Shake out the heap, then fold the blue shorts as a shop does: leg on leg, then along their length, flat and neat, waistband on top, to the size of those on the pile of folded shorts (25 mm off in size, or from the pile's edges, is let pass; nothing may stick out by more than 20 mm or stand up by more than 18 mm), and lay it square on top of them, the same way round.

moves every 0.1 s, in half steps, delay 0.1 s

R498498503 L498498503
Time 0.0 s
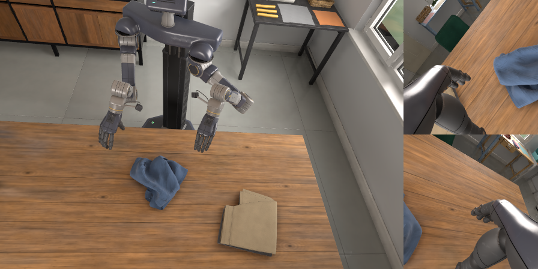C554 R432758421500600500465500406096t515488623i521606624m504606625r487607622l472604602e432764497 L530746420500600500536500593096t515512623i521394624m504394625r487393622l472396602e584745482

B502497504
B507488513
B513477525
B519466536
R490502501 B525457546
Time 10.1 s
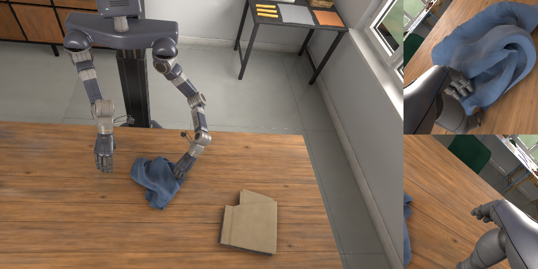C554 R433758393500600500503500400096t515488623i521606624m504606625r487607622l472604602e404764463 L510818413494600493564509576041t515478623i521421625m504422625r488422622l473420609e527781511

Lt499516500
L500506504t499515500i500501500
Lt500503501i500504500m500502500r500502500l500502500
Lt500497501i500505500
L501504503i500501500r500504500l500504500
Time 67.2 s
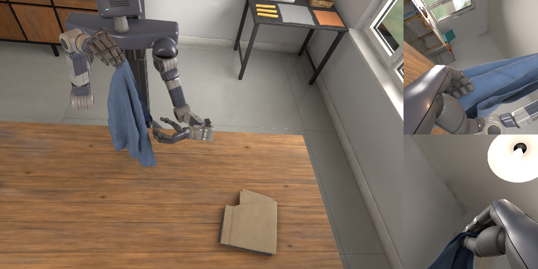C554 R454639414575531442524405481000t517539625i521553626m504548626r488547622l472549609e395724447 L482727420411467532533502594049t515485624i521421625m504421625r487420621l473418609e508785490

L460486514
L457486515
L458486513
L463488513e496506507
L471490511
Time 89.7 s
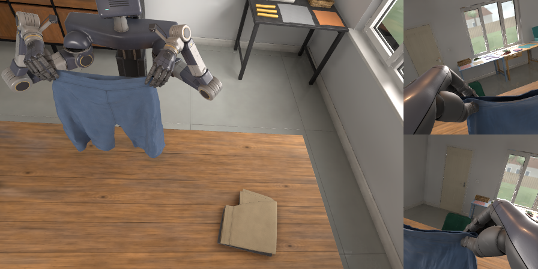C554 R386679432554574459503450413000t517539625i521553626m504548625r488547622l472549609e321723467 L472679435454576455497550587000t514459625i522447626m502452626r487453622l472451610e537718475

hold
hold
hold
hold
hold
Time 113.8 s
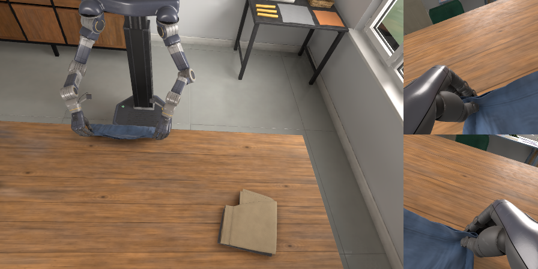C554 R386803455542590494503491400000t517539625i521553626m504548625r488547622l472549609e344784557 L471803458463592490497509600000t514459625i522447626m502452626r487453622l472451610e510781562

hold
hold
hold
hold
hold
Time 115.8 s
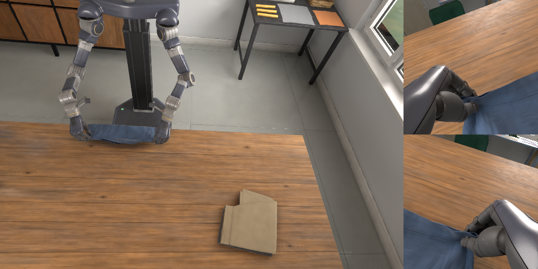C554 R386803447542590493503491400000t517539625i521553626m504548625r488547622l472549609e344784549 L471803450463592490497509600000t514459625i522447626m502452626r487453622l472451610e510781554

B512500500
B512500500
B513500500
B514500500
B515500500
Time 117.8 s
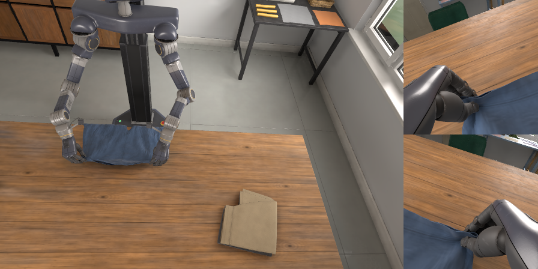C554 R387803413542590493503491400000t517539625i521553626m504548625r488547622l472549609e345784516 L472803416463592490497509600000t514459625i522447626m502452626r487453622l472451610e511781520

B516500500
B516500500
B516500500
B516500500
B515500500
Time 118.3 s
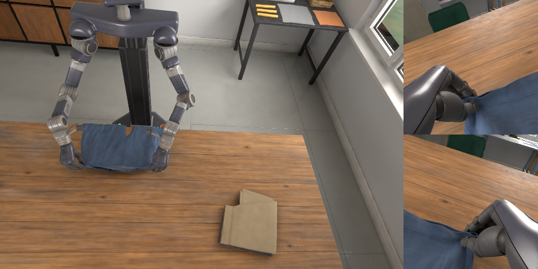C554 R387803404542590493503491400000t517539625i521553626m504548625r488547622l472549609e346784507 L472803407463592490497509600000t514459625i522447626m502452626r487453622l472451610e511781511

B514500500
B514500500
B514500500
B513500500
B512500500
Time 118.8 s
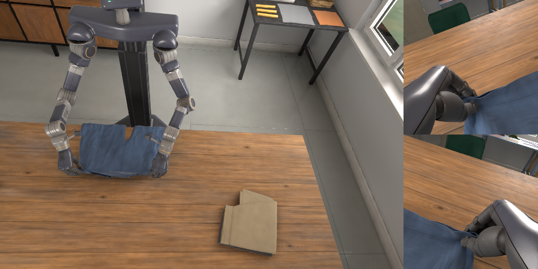C554 R387803396542590493503491400000t517539625i521553626m504548625r488547622l472549609e346784499 L473803399463592490497509600000t514459625i522447626m502452626r487453622l472451610e512781503

B511500500
B511500499
B510500499
B510500500
B509500501
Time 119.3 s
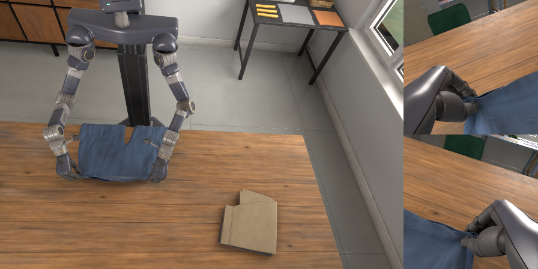C554 R387803390542590493503491400000t517539625i521553626m504548625r488547622l472549609e346784493 L473803393463592491497509600000t514459625i522447626m502452626r487453622l472451610e512781497

B508500500
B506500500
B506500500
B505500500
B504500500
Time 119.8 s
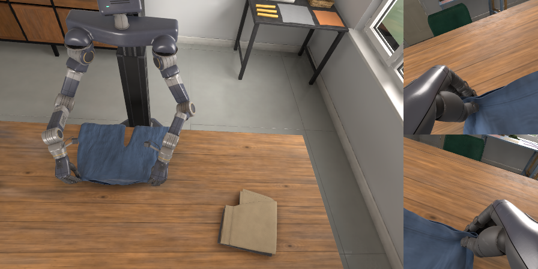C554 R388803386542590493503491400000t517539625i521553626m504548625r488547622l472549609e346784488 L473803389463592490497509600000t514459625i522447626m502452626r487453622l472451610e512781493

B503500500
B503500500
hold
hold
hold
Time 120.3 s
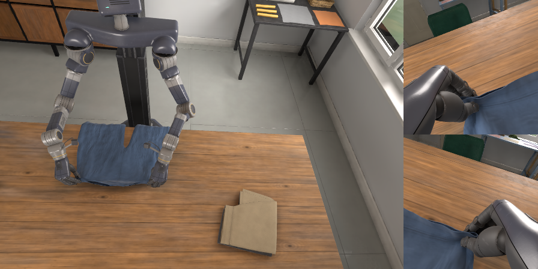C554 R388803385542590493503491400000t517539625i521553626m504548625r488547622l472549609e346784487 L473803388463592491497509600000t514459625i522447626m502452626r487453622l472451610e512781491

hold
hold
hold
hold
hold
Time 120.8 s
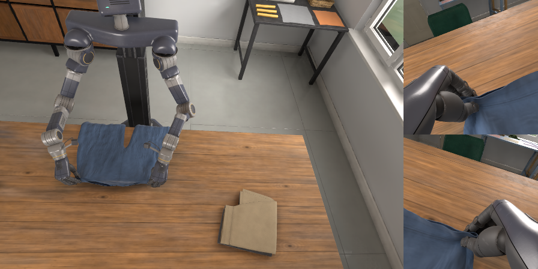C554 R388803385542590493503491400000t517539625i521553626m504548625r488547622l472549609e346784487 L473803388463592490497509600000t514459625i522447626m502452626r487453622l472451610e512781491

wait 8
R500502500503500502500 L500504500504500498500
R499508497509500505500 L499508497508500498500
R500514496513500505500 L499514495514500496500
R501520494517500507500 L500520493517500494500
R501524491520500509500 L501522491521500491500
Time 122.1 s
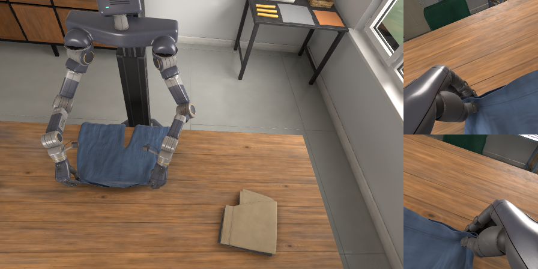C554 R388806384539592500503499400000t517539625i521553626m504548625r488547622l472549609e346782484 L473806387465594498497501600000t514459625i522447626m502452626r487453622l472451610e512779488

R502526489520500509500 L501524491522500490500
R502524489520500509500 L501524491521500491500
R500520493518500508500 L500522493518500492500
R500514496512500507500 L500516493513500494500
R500510496509500505500 L500510496509500496500
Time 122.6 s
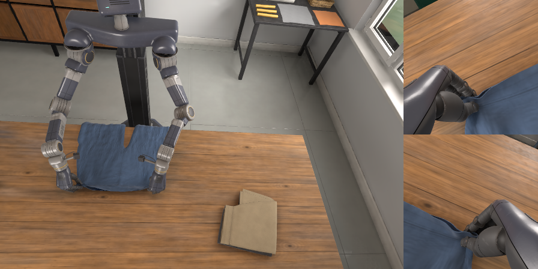C554 R388812382532593518503518402000t517539625i521553626m504547625r488547622l472549609e348774474 L473813385472595516497483598000t514458625i522447626m502452626r487453622l472451610e510772478

R501504498
R499500502502500501500
L499498502500500500500
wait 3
L501498503
hold
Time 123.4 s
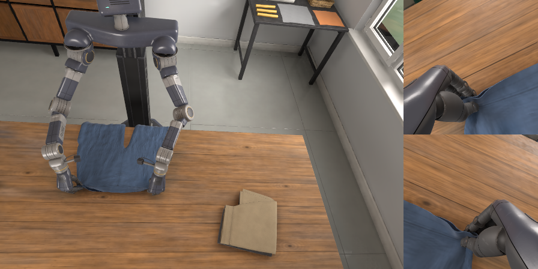C554 R388814382530593521503521402000t517539625i521553626m504547625r488547622l472549609e349772471 L473814384473594519497479598000t514458625i522447626m502452626r487453622l472451610e509770475

R501500503t504541476i497475488m501491494r500502500l500502500 Lt506461477i497523488m503510493r500498500l500497500
Rt500518491i499495498m500505499r500508500l498510501 Lt503484491i499506496m501496498r500492500l498489501
Rt498491498i500514500m500523502r499519501l498522501 Lt501512499i499486500m500480501r498477502l499477501
Rt497480499i499520500m499525500r500522500l500523500 Lt501523500i499480499m502473502r500478501l500477500
Rt497475500i499521499m500523500r500516500 Lt501528501i498479499m502478499r501482500l501486499
Rt499483501i500514499m500510499r501510499l501508499 Lt500518501i499487499m502489498r501491498l502493499
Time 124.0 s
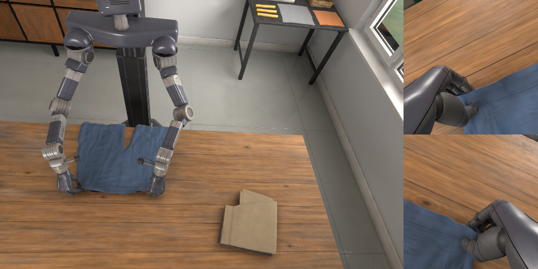C554 R388814382530593521503521402015t516534623i521562626m504565626r487563623l470567611e349772471 L473814384473594519497479598014t515465623i521437626m502436627r486435623l471432611e509770475

Rt500494500i500505499m500503500r500506499l501504499 Lt500506500i500496499m501498498l501496499
Rt501500500i500500499 Lt500499500i501501500r500497499
Ri500499500r500502500
Ll500499500
Rl500501500
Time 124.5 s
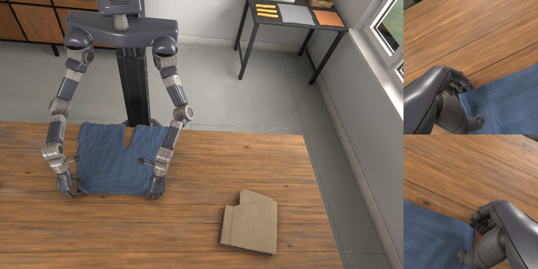C554 R388814382530593521503521402041t515519624i521575626m504575625r488575622l472577609e349772471 L473814384473594519497479598040t516481624i521426625m504425625r487425621l472423609e509770475

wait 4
R502500501 L500500500
hold
hold
hold
R500490496497498501500 L502492497498500499500
R501482491496498502500 L502482492498502496500
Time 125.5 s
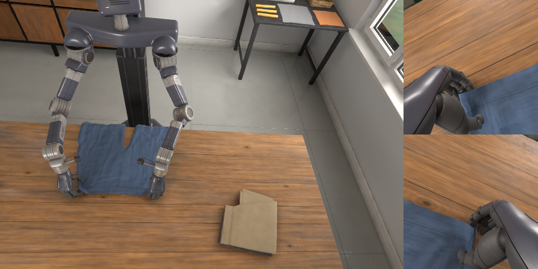C554 R388814381530593521503521402041t515519624i521575626m504575625r488575622l472577609e349772471 L473814384473594519497479598040t516481624i521426625m504425625r487425621l472423609e509770475

R499472486495500504500 L501472487496502495500
R497466485494500503500 L500466484494500494500
R498458487491498504500 L501460487492500493500
R499454490490498506500 L501454491491502495500
R499452497490498506500 L501452498490502494500
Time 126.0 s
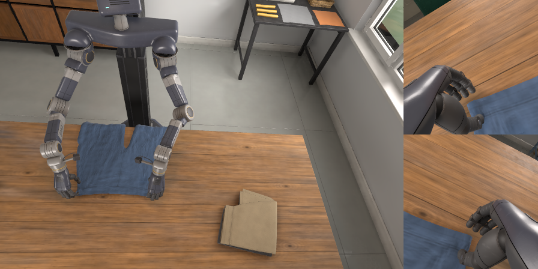C554 R387805377526595515503515401041t515519624i521575626m504575625r488575622l472577609e349769469 L473805379478597514497485599040t516481624i521426625m504425625r487425621l472423609e509766472

R501452503490500506500e488490497 L501452503489500491500e513488498
R501450505489500507500 L499450506491500492500e514488499
R500450507489500507500 L498450508490500494500e512490500
R501454510490500506500 L498454508490500494500
R501458510491498504500 L497458510491502495500
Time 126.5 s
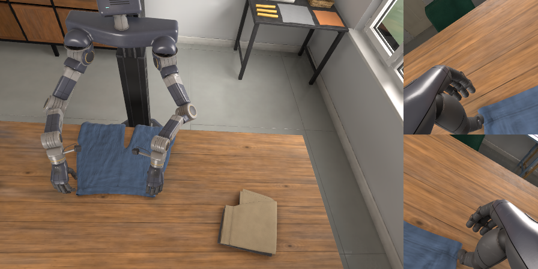C554 R387792377520598505503505400041t515519624i521575626m504575625r488575622l472577609e346767468 L474792380485599504497495600040t516481624i521426625m504425625r487425621l472423609e512764472

R499466509493498505500 L498468511494502494500
R499476509495500504500 L500476507496500495500
R500488507 L500486504
R501496503
hold
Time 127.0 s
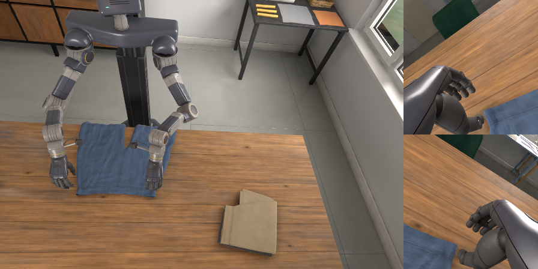C554 R387786378517599501503500400041t515519624i521575626m504575625r488575622l472577609e345767469 L474786381488599500497500600040t516481624i521426625m504425625r487425621l472423609e514763472

hold
hold
B498494506
B496483516
R496498502498500499500 B493470528
R491498504 L491496504498500499500 B490460538
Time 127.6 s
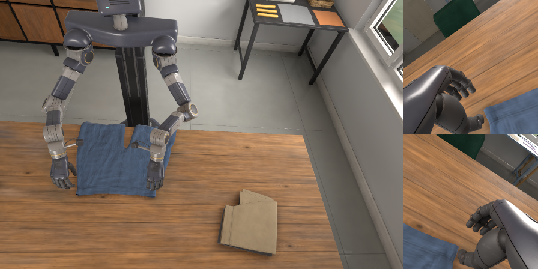C554 R389786378517599501506500400041t515519624i521575626m504575625r488575622l472577609e343767468 L475786382488599500495499600040t516481624i521426625m504425625r487425621l472423609e512763475

L491496504 B488451547
B487444553
B486440557
B486439558
B487440557
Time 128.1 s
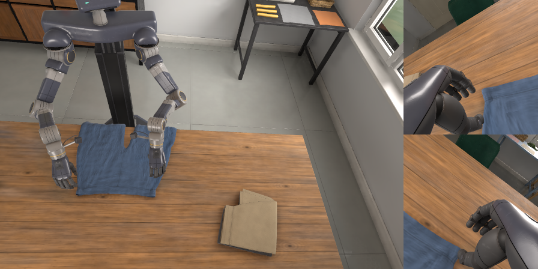C554 R391786379517598504524499403041t515519624i521575626m504575625r488575622l472577609e330767459 L475786399488599497477500597040t516481624i521426625m504425625r487425621l472423609e495763496

B487443554
B488449549
B490457542
B492467532
B494479521
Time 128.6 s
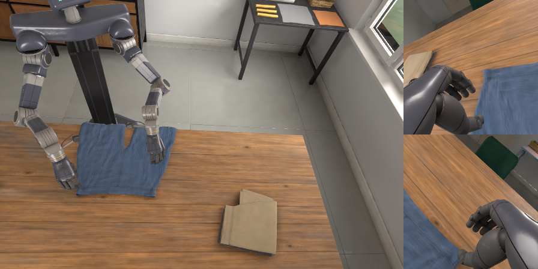C554 R393786379516598507542499409041t515519624i521575626m504575625r488575622l472577609e319767446 L472786415489599495458500591040t516481624i521426625m504425625r487425621l472423609e473763515

B497491510
hold
hold
hold
hold
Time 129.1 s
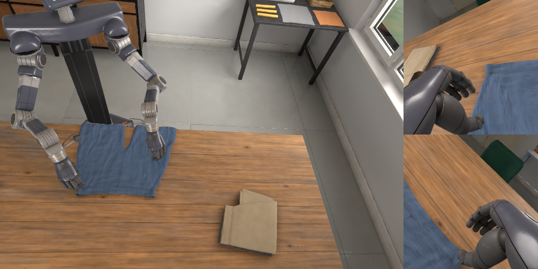C554 R395786380515599508546500411041t515519624i521575626m504575625r488575622l472577609e318767443 L472786419489599495455500589040t516481624i521426625m504425625r487425621l472423609e469763519

hold
hold
hold
hold
R499498502500496500500i500501500m500501500r500501500l500501500 L490498506500504500500t499501500i500499500m500499500r500499500l500499500
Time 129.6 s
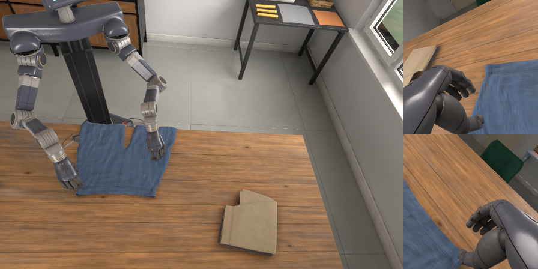C554 R395786379516598508546500411041t515519624i521575626m504575625r488575622l472577609e317767443 L472786419489599495455500589040t516481624i521426625m504425625r487425621l472423609e469763519

R496498502499494502500 L478498510500510500500
R495498501496490502500 L466498515499516497500
R496498502496486502500 L460498518499520497500
R496500502496484502500 L453500521499524497500
R496500502496484502500 L448500523499528497500
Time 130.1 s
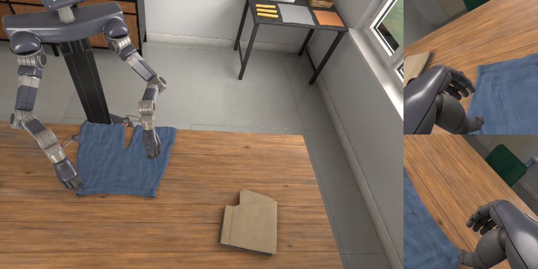C554 R394786380514599507553499415042t515519624i521576626m504576625r488576622l472578609e317767443 L465786421490599496465501594041t515481624i521425625m504425625r487424621l472422609e468765521

R496500502498482503500 L444500525502528497500
R495500501498482503500 L446498526502528497500
R495502501496482502500 L447498525499528497500
R494502503496482502500 L446500526499528497500e501506510
R495502504496482502500 L446498526499528497500
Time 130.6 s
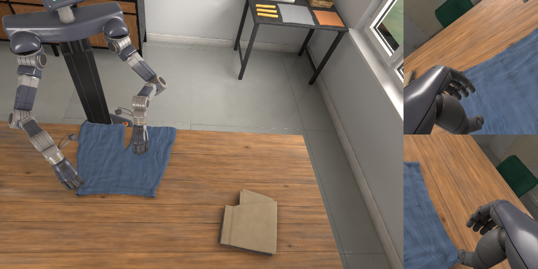C554 R393787380510599506566498425042t515519624i521576626m504576625r488576622l472578609e316766443 L451786428493600498491502600041t515481624i521425625m504425625r487424621l472422609e467769524

R496502502496482502500 L447498525499526497500
R496502502496482502500 L446500526501526498500
R496502502495482504500 L446500526501528498500
R496502502495482504500 L446498526499528497500
R495504504498482503500 L446498526499528497500
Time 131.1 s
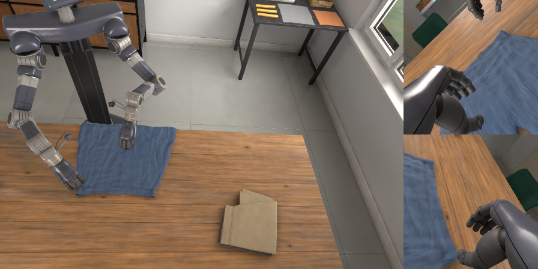C554 R392788380506600504578498438042t515519624i521576626m504576625r488576622l472578609e315765442 L436786435495600499517502599041t515481624i521425625m504425625r487424621l472422609e467771526

R495504504498482503500 L447498527500528496500
R496504502496482502500 L446498526500528496500
R496504502496482502500 L446500526501528498500e499496495
R495504504496482502500 L447500527501528498500e499496495
R495502504496482502500 L449498528499528497500e498498492
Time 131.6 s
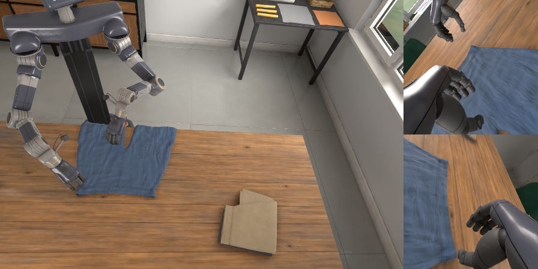C554 R391789380502600502588499452042t515519624i521576626m504576625r488576622l472578609e315764442 L421786442499600500542501591041t515481624i521425625m504425625r487424621l472422609e466772525

R496504502498482503500 L446500529499528497500
R496504502499484502500 L445500528500526500500
R498504503500484500500 L444502530500526500500
R495504504500484500500 L442504533500528500500
R495504504500484500500 L439504534500528500500
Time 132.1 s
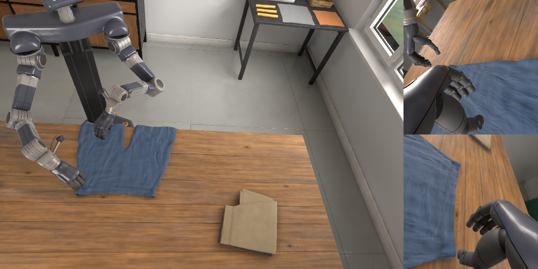C554 R390791380500600500595500467042t515519624i521576626m504576625r488576622l472578609e315763441 L407786449500600500564500577041t515481624i521425625m504425625r487424621l472422609e464772523

R496504502500484500500 L438506536502528501500
R496506502500482500500 L440508537502528501500
R496506502500482500500 L440510537500528500500e489502487
R496506502500484500500 L440512537499528502500e489500487
R495508504498484499500 L443512534499528502500
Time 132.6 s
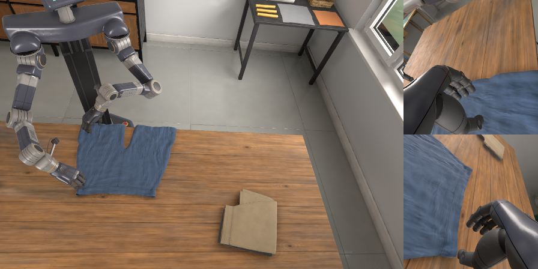C554 R389792380500600500599500483042t515519624i521576626m504576625r488576622l472578609e317761440 L390789459500600500583500556041t515481624i521425625m504425625r487424621l472422609e460773519

R497510505498484499500 L446514534500528500500
R498512503500484500500 L449518533500528500500
R498512503500484500500 L453520530500526500500
R495514504500484500500 L457520526500526500500
R495514504500484500500 L461522524500528500500
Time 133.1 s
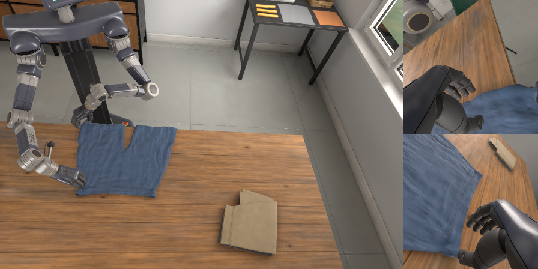C554 R388796381500600500600500499042t515519624i521576626m504576625r488576622l472578609e318760439 L375793467500600500594500533041t515481624i521425625m504425625r487424621l472422609e456774515

R496518502500484500500 L467524520499528502500
R495522504500484500500 L476528518499526502500
R495534504500488500500e508496498 L483540513501520503500
R495544504501490498500e506500501 L488552509501514503500
R496542502501494498500 L492550507499510502500
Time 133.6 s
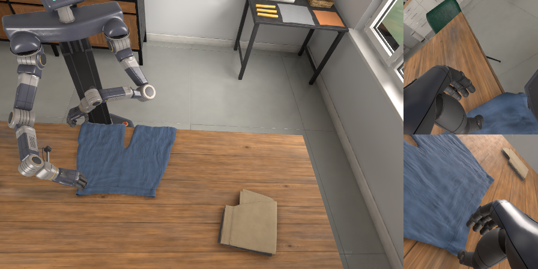C554 R387802381500600500599500513042t515519624i521576626m504576625r488576622l472578609e320759438 L367801472499600500600501509041t515481624i521425625m504425625r487424621l472422609e452776514

R496534502498496499500 L495536504499508502500
R498516503498498499500 L500518504
L501506503
R501498503
hold
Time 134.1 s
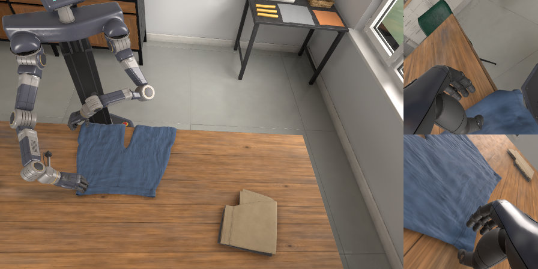C554 R386810381502600500599498517042t515519624i521576626m504576625r488576622l472578609e321761439 L366810473498600500600502503041t515481624i521425625m504425625r487424621l472422609e450779517

hold
R501502503 L501502503
R502506501500502500500 L500506504
R502510501500504500500 L500510504
R502512501500506500500 L499512506
R503516499500506500500 L498516508
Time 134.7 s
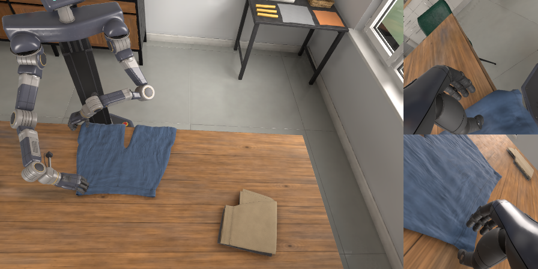C554 R386811381502600500599498515042t515519624i521576626m504576625r488576622l472578609e322761439 L366811473498600500600502503041t515481624i521425625m504425625r487424621l472422609e450780518

R503518499500506500500 L499518509e502502508
R503516499500506500500 L500518507
R503514499498506499500 L499514506
R503510499498504499500 L499510506
R500506500 L500508504
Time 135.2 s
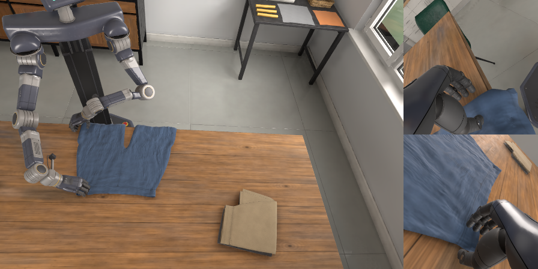C554 R387816380502600500600498510042t515519624i521576626m504576625r488576622l472578609e323763440 L365816474498600500600502503041t515481624i521425625m504425625r487424621l472422609e450781520

R501502503500502500500
hold
R499498502500500500500 L501500503
hold
R501498503
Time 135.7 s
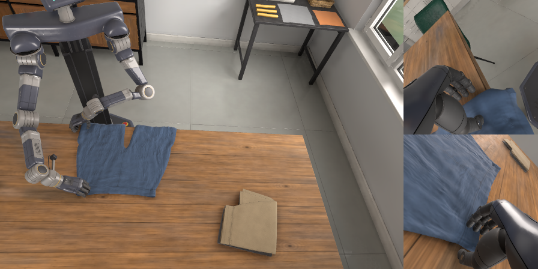C554 R387817380502600500600498508042t515519624i521576626m504576625r488576622l472578609e323763441 L365817475498600500600502503041t515481624i521425625m504425625r487424621l472422609e450782521

hold
hold
R500498504
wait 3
R501500503
R501502503 L499504502
R501504503 L499506502
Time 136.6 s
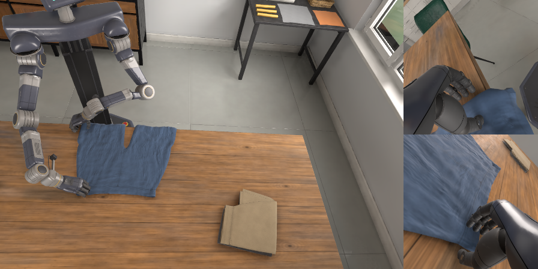C554 R387817380502600500600498508042t515519624i521576626m504576625r488576622l472578609e323763441 L365817475498600500600502503041t515481624i521425625m504425625r487424621l472422609e450782521

L501506503
R500504504 L501508503
R501506503
Lt501500501
R499506502
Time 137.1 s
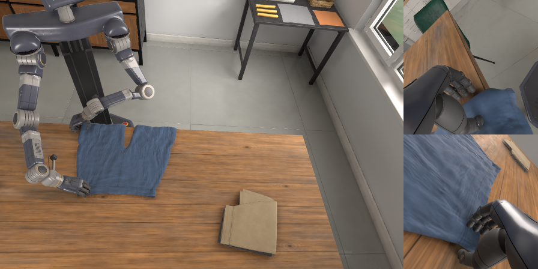C554 R388818380503600500600497508041t515519624i521575625m504575625r488576622l472578609e323763441 L365818475499600500600501503042t514482624i521425625m504425625r487424621l472422609e450782521

Lt502500501
Ri501501500 L500506500
hold
hold
R498508503t500502500i500499500m500500501r500494500l500494500 L501506503t501497500i500501500r500505500l500505500
Rt500511499i500495500m500498500 Lt501489499i499505500m500502500
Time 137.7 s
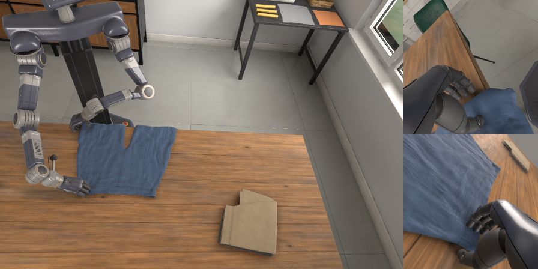C554 R388818380503600500600497508041t515519624i521575625m504575625r488576622l472578609e323763441 L365818475499600500600501503041t515481624i521425625m504425625r487424621l472422609e450782520

R498506503t500504500i500498500m500499500 Lt500496499i500501500m500501500
Rt501513498i500493499m500496499r500498500l500498500 Lt501487497i500506499m500503499r500503500l500502500
Rt502521494i499486497m500493499r500498500l500497500 Lt501500500i501500500m500499500
Rt502525492i499484497m500492499r500498500 Lt501492499i500505499m500502500r500502500l500502500
R496506502t501515495i500488498m500493499r500496500l500496500 L499504502t502485497i499508499m500504500
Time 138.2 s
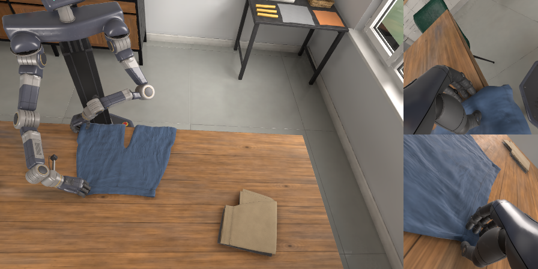C554 R388818380503600500600497508016t516537621i521567624m504569624r488569622l472571609e323763441 L365818475499600500600501503031t515474623i521429625m504426624r487430621l472428609e450782521

Rt500501500i500495499m500496500r500495500l500495500 L499506502t503479494i499512498m500506499
R496506502t499494503i500498500m500498501r500494500l500495500 Lt502484495m500505499r500502500l500502500
R496508502t499492504i500500501l500496500 Lt501496500i500503500m500504500r500504500l500504500
Rt499492504i500501501m500500501r500497500 Lt499505503r500505500l500505500
Rt499493503r500498500l500498500 L501504503t499507504i500498501m500501501r500505500l500505500
